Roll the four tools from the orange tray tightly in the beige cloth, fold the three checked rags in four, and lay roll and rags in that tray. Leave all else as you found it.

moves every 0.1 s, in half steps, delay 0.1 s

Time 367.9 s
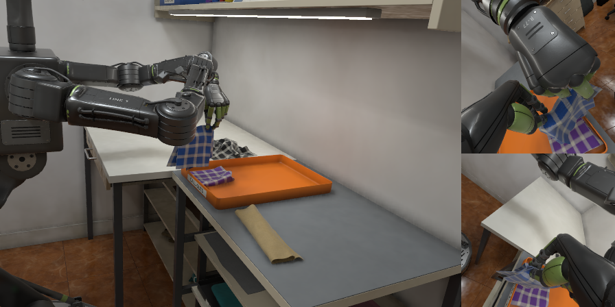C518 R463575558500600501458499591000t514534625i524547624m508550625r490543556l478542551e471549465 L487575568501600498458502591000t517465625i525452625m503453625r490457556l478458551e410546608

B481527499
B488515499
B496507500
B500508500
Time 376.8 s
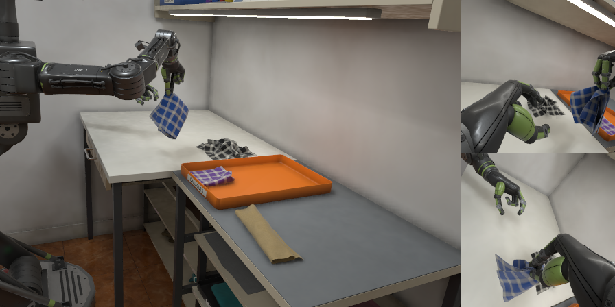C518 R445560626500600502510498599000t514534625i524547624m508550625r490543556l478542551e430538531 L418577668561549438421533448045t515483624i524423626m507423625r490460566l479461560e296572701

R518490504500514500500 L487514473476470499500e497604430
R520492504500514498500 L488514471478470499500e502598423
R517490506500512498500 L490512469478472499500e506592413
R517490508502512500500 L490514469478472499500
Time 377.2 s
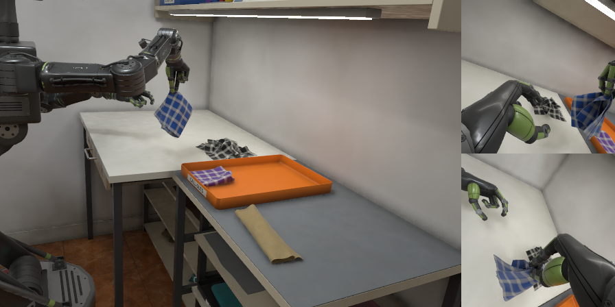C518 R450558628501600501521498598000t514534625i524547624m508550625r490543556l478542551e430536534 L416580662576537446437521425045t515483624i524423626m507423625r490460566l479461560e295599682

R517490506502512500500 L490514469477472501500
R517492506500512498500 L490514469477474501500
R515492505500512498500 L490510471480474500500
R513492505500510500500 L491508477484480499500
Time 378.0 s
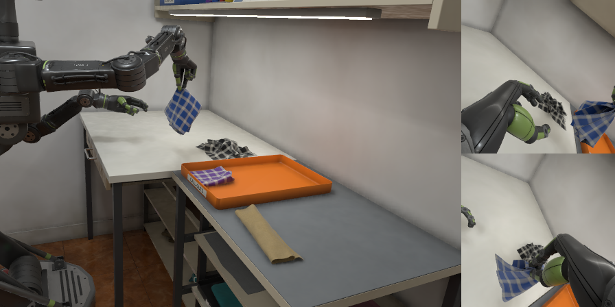C518 R456556630501600502533498594000t514534625i524547624m508550625r490543556l478542551e429534538 L413585654589526463461500408045t515483624i524423626m507423625r490460566l479461560e298616653

hold
hold
hold
hold
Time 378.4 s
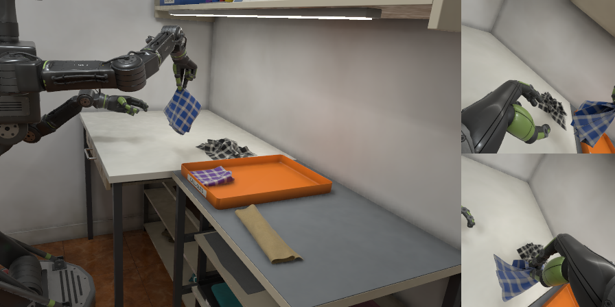C518 R456556630501600502534498594000t514534625i524547624m508550625r490543556l478542551e429534538 L413585654589526463461500408045t515483624i524423626m507423625r490460566l479461560e298616653

hold
hold
hold
hold
hold
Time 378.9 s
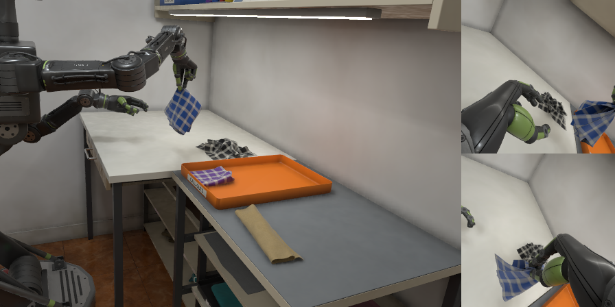C518 R456556630501600502534498594000t514534625i524547624m508550625r490543556l478542551e429534538 L413585654589526463461500408045t515483624i524423626m507423625r490460566l479461560e298616653

hold
hold
hold
hold
hold
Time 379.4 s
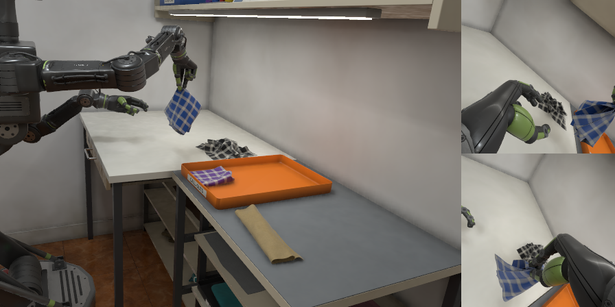C518 R456556630501600502534498594000t514534625i524547624m508550625r490543556l478542551e429534538 L413585654589526463461500408045t515483624i524423626m507423625r490460566l479461560e298616653

L503496497502504502500t500495500i500505500m500505500
L509494496503508503500
L520492494505516505500t500495500i500506500m500505500
L528490492508524510500t500499500i500501500m500501500
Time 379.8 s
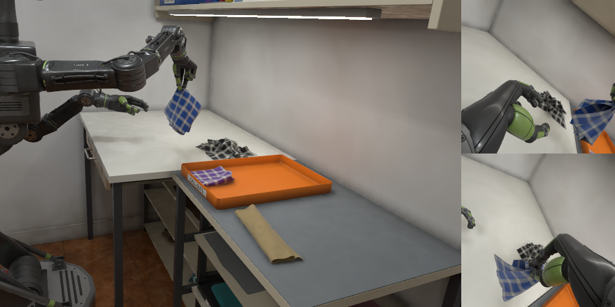C518 R456556630501600502534498594000t514534625i524547624m508550625r490543556l478542551e429534538 L414584653588527460459501409039t515480624i524427626m507427625r490460566l479461560e299615656

L532486493510528512500t501493499i499504499m500503499r500500498l500500499
L532486493510528512500t500498500i500502500m500501500r500500499
L533486491510528512500t500492498i499505499m500504499r500500498l500499498e543450575
L533486491512528513500t499502500i500499500m500500501r500500501l500500501e544448569
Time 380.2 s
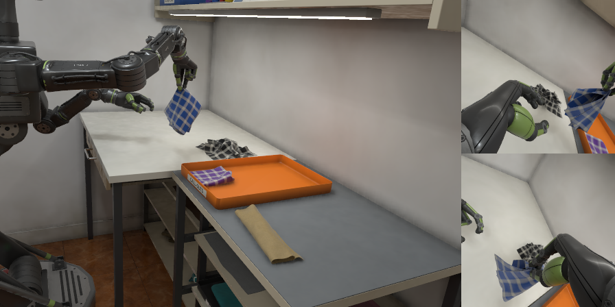C518 R456556630501600501534498594000t514534625i524547624m508550625r490543556l478542551e429534538 L421583652576537447442502419030t516475624i523431625m506430625r490460565l479461559e307608670

L532486493512528511500
L535486491510530510500t500504501
L533486491510528512500m500499500
L530488492510524512500
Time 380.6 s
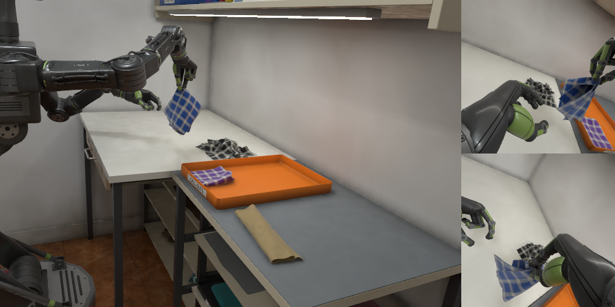C518 R456556630501600501534498594000t514534625i524547624m508550625r490543556l478542551e429534538 L428580649560547435426502433031t515476624i523430625m507430626r490460566l479461560e317597683

L522490493507518508500
L514492493503514505500
L505494495
hold
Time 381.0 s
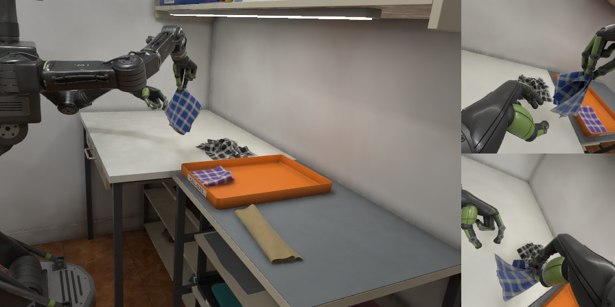C518 R456556630501600501534498594000t514534625i524547624m508550625r490543556l478542551e429534537 L433579648547554430417500445032t515477624i523430625m507429625r490460566l479461560e325590687

hold
hold
hold
hold
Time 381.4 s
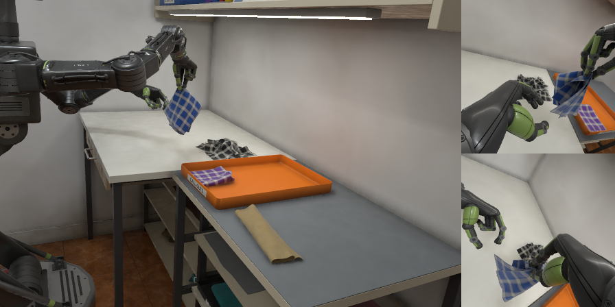C518 R456556630501600502534498594000t514534625i524547624m508550625r490543556l478542551e429534537 L433579648546554430416500445032t515477624i523430625m507429625r490460566l479461560e325590687

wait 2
L502498492
L507500485
L515502479
L520504472502500500500
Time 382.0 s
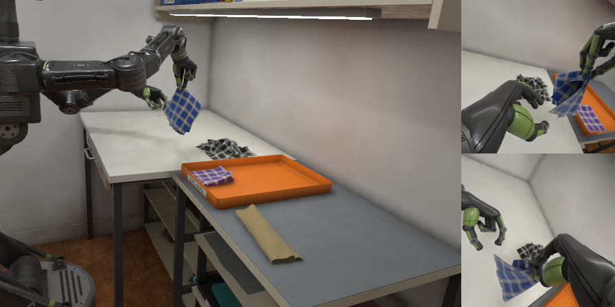C518 R456556630501600501534498594000t514534625i524547624m508550625r490543556l478542551e429534537 L434579646546554430416500445032t515477624i523430625m507429625r490460566l479461560e326590686

L521502468
L521502468
L516502475
L510500484
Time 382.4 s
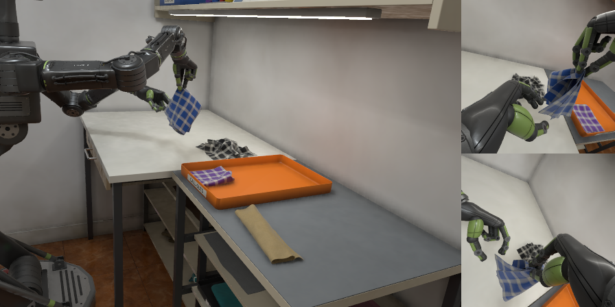C518 R456556630501600502534498594000t514534625i524547624m508550625r490543556l478542551e429534537 L439580640546555430416500445032t515477624i523430625m507429625r490460566l479461560e332592682

L504498493
L501498496
hold
hold
